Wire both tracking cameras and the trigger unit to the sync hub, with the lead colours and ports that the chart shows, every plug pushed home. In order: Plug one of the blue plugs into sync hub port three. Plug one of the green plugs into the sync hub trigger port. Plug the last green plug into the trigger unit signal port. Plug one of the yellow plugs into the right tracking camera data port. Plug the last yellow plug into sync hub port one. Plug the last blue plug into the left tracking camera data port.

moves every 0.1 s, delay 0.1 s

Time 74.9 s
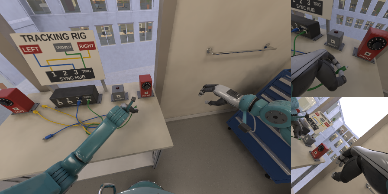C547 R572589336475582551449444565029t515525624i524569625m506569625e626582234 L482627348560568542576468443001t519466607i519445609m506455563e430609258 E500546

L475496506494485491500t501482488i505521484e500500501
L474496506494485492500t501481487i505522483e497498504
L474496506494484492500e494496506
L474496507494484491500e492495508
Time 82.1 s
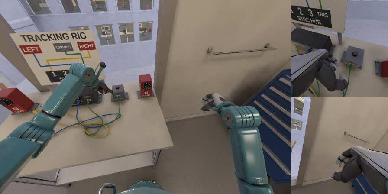C547 R579606339483591539549474583029t515525624i524569625m506569625e586611241 L447609363561579509570452448016t517475607i517432608m506457574e410584283 E500546

L493493491509517500500
L493493491510516501500
L493493491511516501500
L494494490510516501500
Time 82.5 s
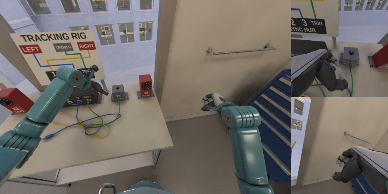C547 R579606339483591539549474583029t515525624i524569625m506569625e586611241 L444605358562578504552463423016t517475607i517432608m506456574e400585274 E500546

L494493491510515501500
L494493491511514503500
L494493490512514505500
L494493490513514505500
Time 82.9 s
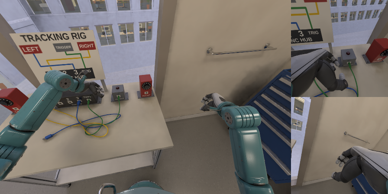C547 R579606339483591539549474583029t515525624i524569625m506569625e586611241 L442603355559580504537477410016t517475607i517432608m506456574e395585269 E500546

L494493490513513505500
L494493490513513505500
L495493490513513505500
L494493490513512507500
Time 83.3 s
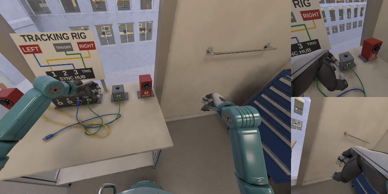C547 R579606339483591539549474583029t515525624i524569625m506569625e586611242 L439600350554584509519498402016t517475607i517432608m506456574e389584261 E500546

L494493490513511508500
L494493490513511508500
L495493489513511508500e489495482
L495493489513511508500
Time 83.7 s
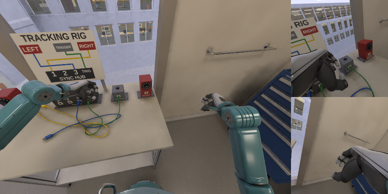C547 R579606339483591539549474583029t515525624i524569625m506569625e586611242 L436597346545588517501519402016t517475607i517432608m506457574e383581253 E500546

L494494489513511508500
L494494490514510509500
L494493489514509509500
L495493489513509509500
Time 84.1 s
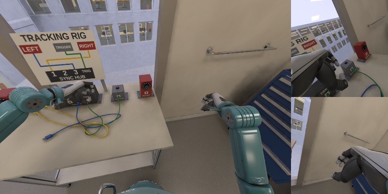C547 R579606339483591539549474583029t515525624i524569625m506569625e586611242 L433593341535588531480539410016t517475607i517432608m506457574e377575243 E500546

L495494489513509510500
L495494489514509510500
L494494489514509509500
L493494489513509510500
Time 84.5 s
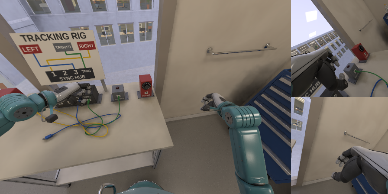C547 R579606339483591539549474583029t515525624i524569625m506569625e586611242 L431591337528586543464551422016t517475607i517432608m506457574e373569237 E500546

L495495490512508509500
L498497494508505506500
L499499498
hold
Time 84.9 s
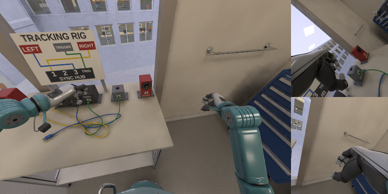C547 R579606339483591539549474583029t515525624i524569625m506569625e586611242 L429589334523582553451557434016t517475607i517432608m506457574e370559232 E500546

hold
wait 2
B500503502
B502509509
B504517518
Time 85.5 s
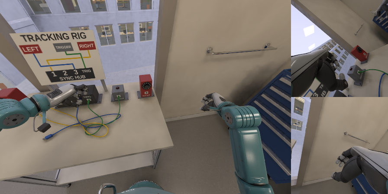C547 R579606339483591539549474583029t515525624i524569625m506569625e586611242 L429588334523582552451556433016t517475607i517432608m506457574e369559232 E500546

R498500500500500500500 B506526527
B507534535
B508542543
B509549550
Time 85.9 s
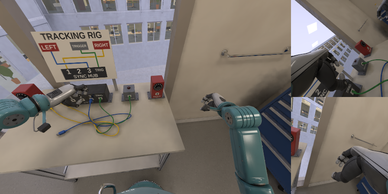C547 R579606339482590539549474583029t515525624i524569625m506569625e586611241 L429588334523582552451556433016t517475607i517432608m506457574e369559231 E500546

B510555557
B511559561
R499499500 B511562565
B511565567
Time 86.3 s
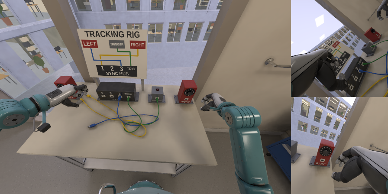C547 R579606339482591539549474583029t515525624i524569625m506569625e582611244 L429589334523582552451556433016t517475607i517432608m506457574e366559229 E500546

B512566568
B512566568
B511565567
B510562565
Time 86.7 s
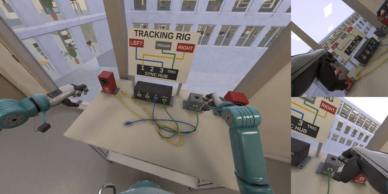C547 R579606339482591539549474583029t515525624i524569625m506569625e582611244 L429589334523582552451556433016t517475607i517432608m506457574e366559228 E500546

B510558561
B510553556
B509548549
B508541542
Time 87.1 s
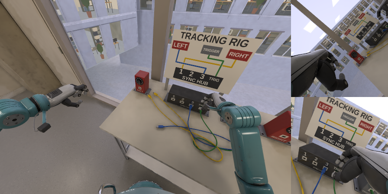C547 R579606339483591539550474583029t515525624i524569625m506569625e583611243 L429589334523582552451556433016t517475607i517432608m506457574e367559230 E500546

B507533535
B506525527
B504516517
B502507508
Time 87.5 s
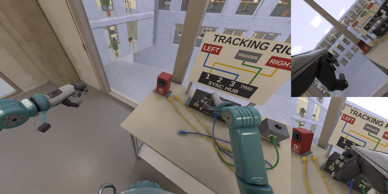C547 R579606339483591539550474583029t515525624i524569625m506569625e586611242 L429589334523582552451557433016t517475607i517432608m506457574e370559232 E500546

hold
hold
hold
hold
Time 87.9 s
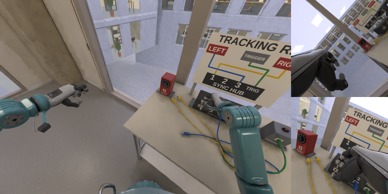C547 R579606339482590539550474583029t515525624i524569625m506569625e586611242 L429588334523582552451556433016t517475607i517432608m506457574e369559232 E500546

hold
hold
R495498514498504502500
R490497529496509504500
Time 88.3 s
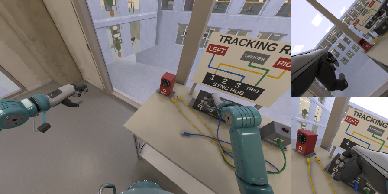C547 R579606339482590539549474583029t515525624i524569625m506569625e586611242 L429589334523582552451556433016t517475607i517432608m506457574e369559232 E500546

R489503538495512505500
R492511540495513506500e488490539
R496520538495514506500e501487533
R501526536495514506500e501488528
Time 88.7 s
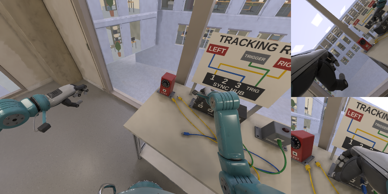C547 R574608354481592535564484575029t515525624i524569625m506569625e579609258 L429589334523582552451556433016t517475607i517432608m506457574e370559231 E500546

R502530534496513506500e495489525
R500530530496513506500e497488523
R498527523496511505500e500488519
R498522515497508504500e501491514
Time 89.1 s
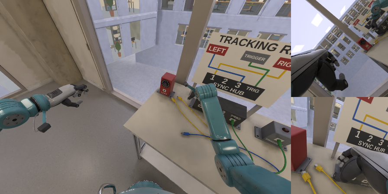C547 R574621370480593532580497560029t515525624i524569625m506569625e578602272 L429589334523582552451556433016t517475607i517432608m506457574e370559232 E500546

R498512508499505502500e501495507
R499504502
hold
hold
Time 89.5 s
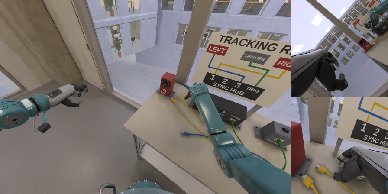C547 R573626373480593531583500555029t515525624i524569625m506569625e578601274 L429589334523582552451556433016t517475607i517432608m506457574e370559232 E500546

hold
hold
R501500500
hold
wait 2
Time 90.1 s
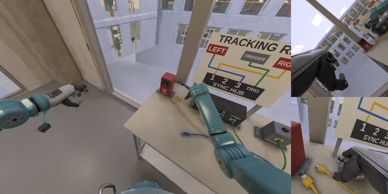C547 R574626373480593531583500555029t515525624i524569625m506569625e578601274 L429589334523582552451556433016t517475607i517432608m506457574e370559232 E500546

R491503515
R483507527e493484524
R482514526e500482522
R490521517e500488514
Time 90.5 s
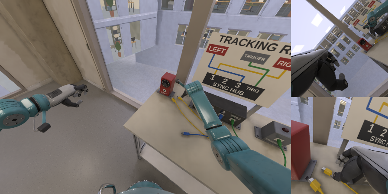C547 R569628380480593531583500555029t515525624i524569625m506569625e576598279 L429589334523582552451556433016t517475607i517432608m506457574e370559232 E500546

R495522509
R497518503
R499514501
R500511501
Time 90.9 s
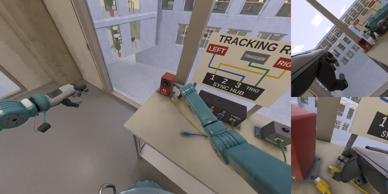C547 R567636383480593531583500555029t515525624i524569625m506569625e575595283 L429588334523582552451556433016t517475607i517432608m506457574e370559232 E500546

hold
R500501500
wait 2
Rt500503500i500498500m500498500
Rt500505500i500496500m500496500
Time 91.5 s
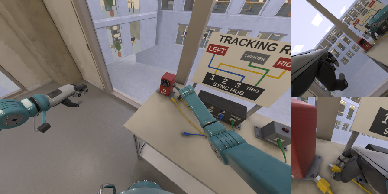C547 R567638383480593531583500555029t515525624i524569625m506569625e574595283 L429588334523582552451556433016t517475607i517432608m506457574e370559232 E500546

Ri500495500m500496500
Rt500505500i500495500m500496500
Rt500504500i500495500m500496500
Rt500504500i500495500m500496500
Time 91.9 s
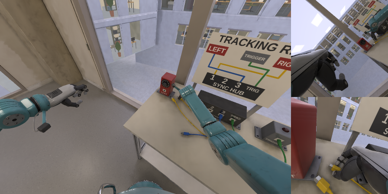C547 R567638383480593531583500555018t515531624i524563625m506564625e574595283 L429588334523582552451556433016t517475607i517432608m506457574e370559232 E500546

Rt500502500i500495500m500496500
Rt500499500i500501500m500495500
Rt500502499i500499499m501500500
Rt501509498i499496499m500499499
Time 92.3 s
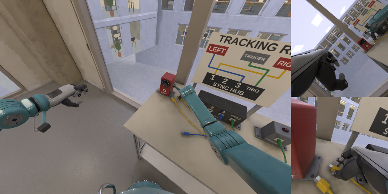C547 R567638383480593531583500555015t515530625i524561626m506560626e574595283 L429588334523582552451556433016t517475607i517432608m506457574e369559232 E500546

Rt501516496i499493498m500497498
Rt502518495i498491498m499493497
Rt502516495
Ri498491497m499492497
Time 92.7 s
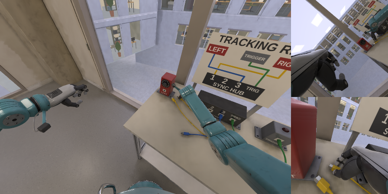C547 R567638383479593531583500555012t515534624i524560626m506561625e574595283 L429588334523582552451556433016t517475607i517432608m506457574e370559232 E500546

Ri499491497
Rt502516495
hold
R500499500
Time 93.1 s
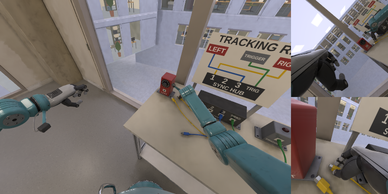C547 R567638383479593531583500555012t515533625i524559626m506560625e574595283 L429588334523582552451556433016t517475607i517432608m506457574e370559232 E500546

R500491500
R500481500
R500470500t501515495m500491496
R500462499500501501500
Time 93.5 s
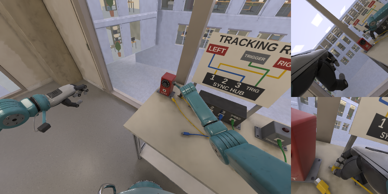C547 R567633383479593531583500555009t516535624i524557625m506560625e575595283 L429588334523582552451556433016t517475607i517432608m506457574e369559232 E500546

R502458493502505503500
R504458485503509504500
R503462476503511504500e506505493
R501467469502511503500e505507491
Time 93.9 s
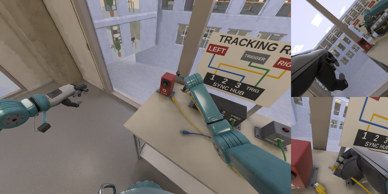C547 R568615379478591536588502547009t516535624i524557625m506560625e576594283 L429588334523582552451556433016t517475607i517432608m506457574e369559232 E500546

R500475462500511502500e503509488
R501483457498510501500
R504489455497509499500t499515495
R506494454496509498500
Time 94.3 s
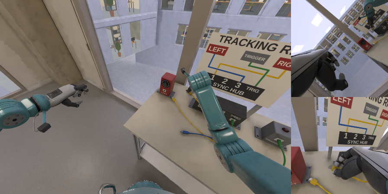C547 R568604362482590540594504534009t516535624i524556625m506560625e578598278 L429589334523582552451556433016t517475607i517432608m506457574e370559232 E500546

R508496455496508497500e494515481
R509498458496507496500e470521477
R506501473497505497500e469515483
R502502489e485505493
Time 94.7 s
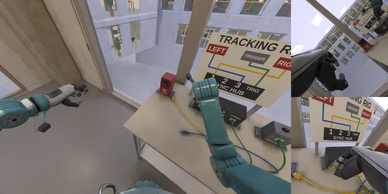C547 R572603344490592538597501523009t515535624i524556625m506560625e574605269 L429588334523582552451556433016t517475607i517432608m506457574e369559232 E500546

R501501499499501499500
hold
hold
hold
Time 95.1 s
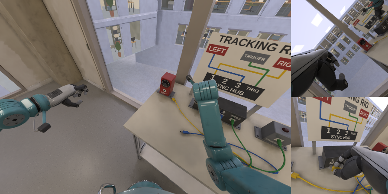C547 R573603343491593537598500522009t515535624i524556625m506560625e570606267 L429589334523582552451556433016t517475607i517432608m506457574e370559232 E500546

hold
hold
B499499499
B497492491
B492481478
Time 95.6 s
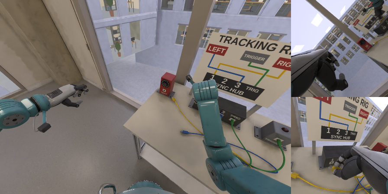C547 R573603343492593537598500522009t515535624i524556625m506560625e571606267 L429589335524582552451557433016t517475607i517432608m506457574e371559232 E500546

Ri499496499m500490496 B486470464
B480460452
B476452443
B474448437
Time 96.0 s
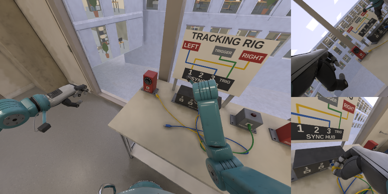C547 R573603343492593537598500522008t515535624i524556625m507560626e571606267 L429589334523582552451556433016t517475607i517432608m506457574e370559232 E500546

B473446435
B473447436
B475451440
B478458448
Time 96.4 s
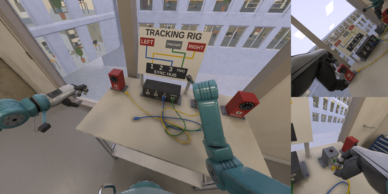C547 R572603343491593537598501522009t516535624i524556625m507560626e566606270 L429589334523582552451556433016t517475607i517432608m506457574e366559230 E500546

B483467459
B489477471
B495488485
Rt496515494
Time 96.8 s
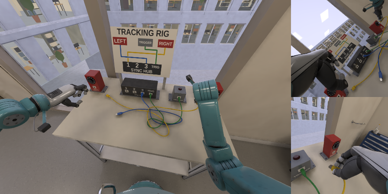C547 R572603343491592537598501522008t517535624i523557625m506559625e569606268 L429588335523582552451556433016t517475607i517432608m506457574e369559232 E500546

hold
hold
hold
hold
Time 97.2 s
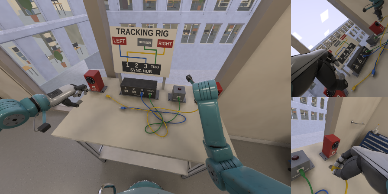C547 R573603343491593537598500522009t516534624i523556625m506559625e570606267 L429589335523582552451556433016t517475607i517432608m506457574e370559232 E500546

hold
hold
hold
hold
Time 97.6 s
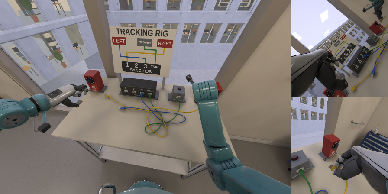C547 R573603343491593537598500522009t516534624i523556625m506559625e570606267 L429589335523582552451556433016t517475607i517432608m506457574e370559232 E500546

Rt496515495m499491495
hold
hold
hold
